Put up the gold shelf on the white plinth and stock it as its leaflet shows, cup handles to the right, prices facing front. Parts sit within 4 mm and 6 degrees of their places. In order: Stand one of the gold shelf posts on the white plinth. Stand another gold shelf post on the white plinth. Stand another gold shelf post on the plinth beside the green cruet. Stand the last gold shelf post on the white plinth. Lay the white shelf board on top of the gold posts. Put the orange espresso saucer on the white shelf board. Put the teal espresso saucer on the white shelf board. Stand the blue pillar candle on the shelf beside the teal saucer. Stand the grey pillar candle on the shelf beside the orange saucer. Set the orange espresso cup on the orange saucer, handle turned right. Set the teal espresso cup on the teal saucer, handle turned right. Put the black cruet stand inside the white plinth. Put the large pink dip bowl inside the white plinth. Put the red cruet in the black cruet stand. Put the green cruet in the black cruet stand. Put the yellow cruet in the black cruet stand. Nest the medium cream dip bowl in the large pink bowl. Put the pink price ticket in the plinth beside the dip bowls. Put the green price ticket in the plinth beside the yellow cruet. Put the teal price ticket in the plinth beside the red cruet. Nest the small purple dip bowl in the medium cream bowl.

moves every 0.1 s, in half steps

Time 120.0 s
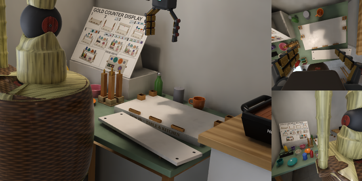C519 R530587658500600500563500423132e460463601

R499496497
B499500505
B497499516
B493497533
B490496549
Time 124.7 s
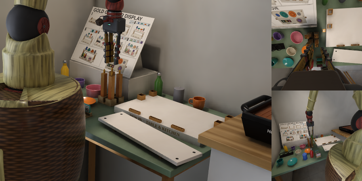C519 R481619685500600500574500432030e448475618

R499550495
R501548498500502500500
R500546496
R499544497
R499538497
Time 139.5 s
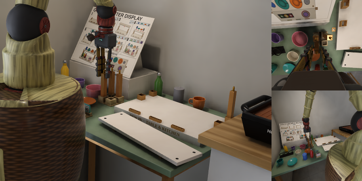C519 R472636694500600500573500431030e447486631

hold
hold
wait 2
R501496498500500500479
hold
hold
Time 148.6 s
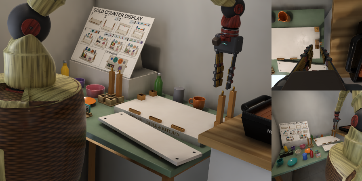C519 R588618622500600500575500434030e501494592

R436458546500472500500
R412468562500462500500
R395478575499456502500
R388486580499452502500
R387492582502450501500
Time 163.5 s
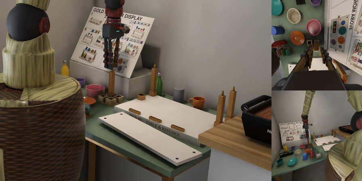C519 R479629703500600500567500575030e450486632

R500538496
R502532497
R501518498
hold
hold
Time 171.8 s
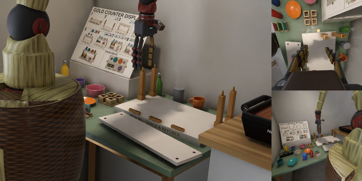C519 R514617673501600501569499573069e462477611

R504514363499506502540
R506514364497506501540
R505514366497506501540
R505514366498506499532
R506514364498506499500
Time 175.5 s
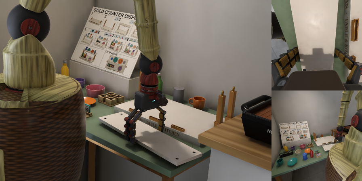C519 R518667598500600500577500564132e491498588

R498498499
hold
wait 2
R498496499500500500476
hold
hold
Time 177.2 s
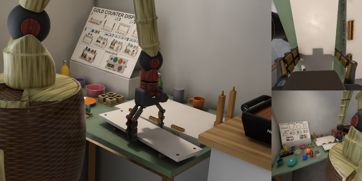C519 R519662599500600500577500564119e488495588

R508402514
R520390533500498500500
R532386551500496500500
R545396570500494500500
R553408584500494500500
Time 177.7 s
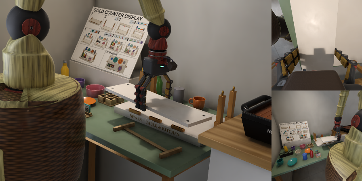C519 R524638608501600500575500566119e475479587

R560422595500494500500
R563432602500494500500
R564442605503492499500
R564448605503492499500
R564452605503494499500
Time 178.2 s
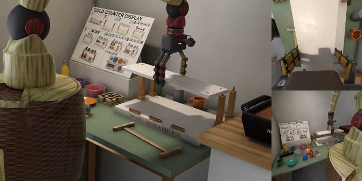C519 R542622637499600499571501571119e476479597

R564454605501494498500
R561462601502494497500
R556472591502494497500
R544490572
R531506550503496499500
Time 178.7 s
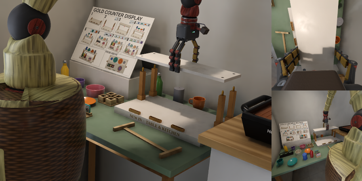C519 R556616660500600499568501574119e484487609

R514518527
R506522510
R500512500
hold
R497492498
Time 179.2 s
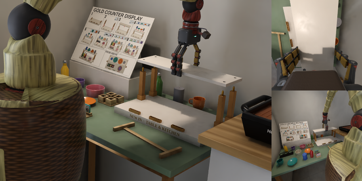C519 R558620663500600500567500574119e487492611

hold
hold
hold
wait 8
R496504500
R496516500
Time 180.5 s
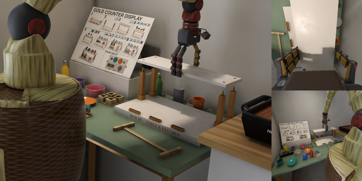C519 R558622663500600500567500574119e487492612

R496522500
R498518499
R497518498
R495522497
R496522500
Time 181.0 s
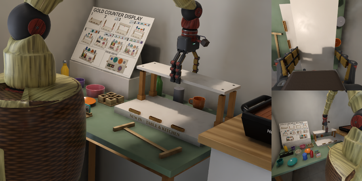C519 R557629663500600500567500574119e489495613

R497518501
R498506499
R497498498
hold
hold
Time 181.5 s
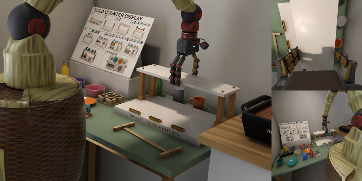C519 R557631663500600500567500574119e490497614

R498500499500500500513
Re508502510
hold
R497500498
hold
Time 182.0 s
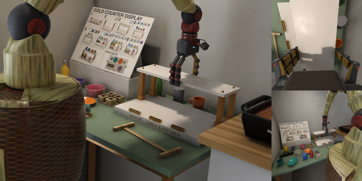C519 R557632663500600500567500574127e490497614

hold
hold
hold
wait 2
R497474501
R496452500
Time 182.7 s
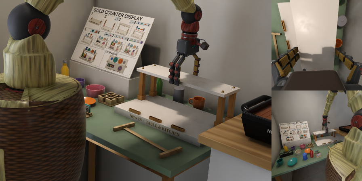C519 R557630663500600500567500574132e490496614

R482436503501504498500
R459442503500510500500
R430454512500518500500
R403470519500524500500
R379486524499530502500
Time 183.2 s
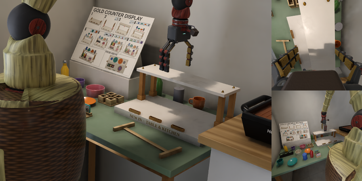C519 R545618665501600501575499566132e479486612

R366496526499534502500
R364508527499534502500
R364514527500534500500
R364518527501534503500
R364518527501534503500
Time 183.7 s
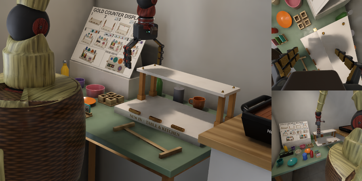C519 R511621672501600500592499540132e462478614

R366520526501534503500
R369522525499534502500
R375526524501532503500
R379532524501530503500
R386538521501530503500
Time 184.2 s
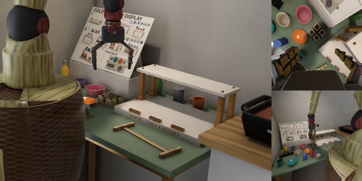C519 R478627679501600500599499512132e448477618

R393546521501528503500
R402556517501524503500
R415566515502522501500
R437574512502516501500
R457576507501510503500
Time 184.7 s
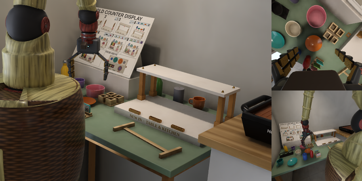C519 R456641683502600500600498491132e439485629

R479564504e505544551
R494544499502502501500e508534537
R500520500
R499506497502500501500
hold
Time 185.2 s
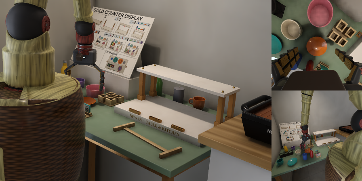C519 R451653684501600500599499488132e439491636

hold
hold
hold
R502498497
R505498496
hold
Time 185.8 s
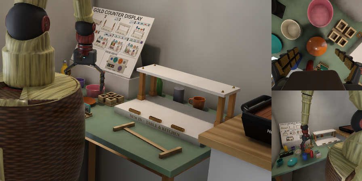C519 R452653684501600500599499488132e440491636

hold
hold
R501514498500500500484
R501532498
R500544496
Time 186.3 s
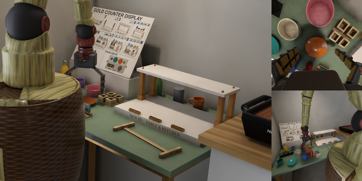C519 R452658684501600499599499488132e440494638

R502542497
R502536497
R500528496
R499514497
hold
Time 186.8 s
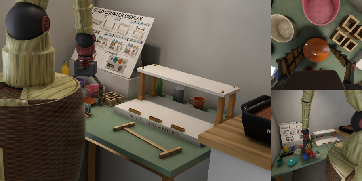C519 R452666684501600499599499488116e441501643

hold
R501496498
R501498498502500501478
hold
hold
hold
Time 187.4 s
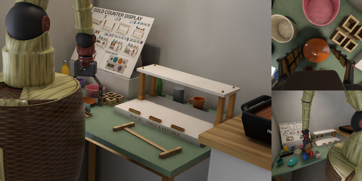C519 R452666684500600500599500488112e442501643

hold
hold
hold
hold
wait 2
R501476498
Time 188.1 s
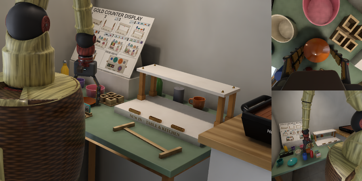C519 R452666684500600500599500488098e442501643

R505452496
R513424489
R528412477
R554408464
R577414448
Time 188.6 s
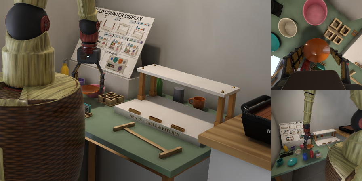C519 R456651681500600501599500488098e443487631

R593428436
R602440430
R607452428
R611456433
R617458439
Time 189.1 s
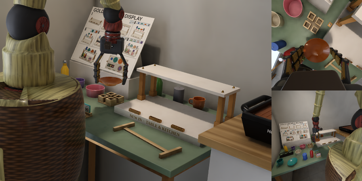C519 R484634664499600501599501488098e453477614

R622458446
R624458455
R624458462
R627458470
R630458476
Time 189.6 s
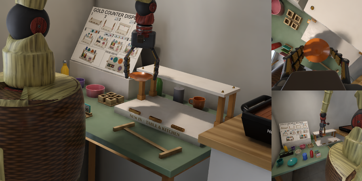C519 R515624653499600501599501488098e465476605

R630458484
R632458489
R630460493
R628460499
R622466502
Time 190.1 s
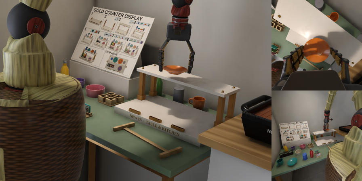C519 R549614651499600500599501488098e480481604

R609474504
R584494503
R559510502
R530524501
R509526501
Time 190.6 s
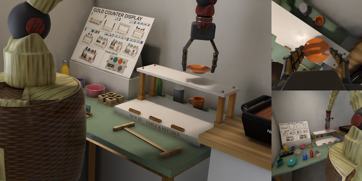C519 R569614652500600500599500488098e491490606

R498518499
hold
hold
hold
hold
hold
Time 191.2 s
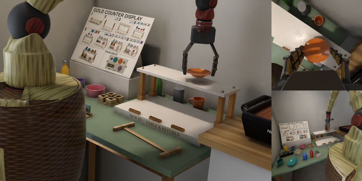C519 R569617652500600500599500488098e492492606

R496494500
R493494500
hold
hold
hold
R498510499
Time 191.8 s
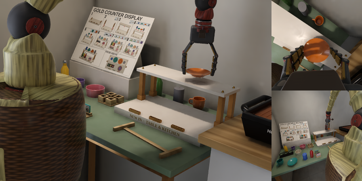C519 R569617652500600500599500488098e492491606

R498524499
R497530498
R498522499
R497510498
hold
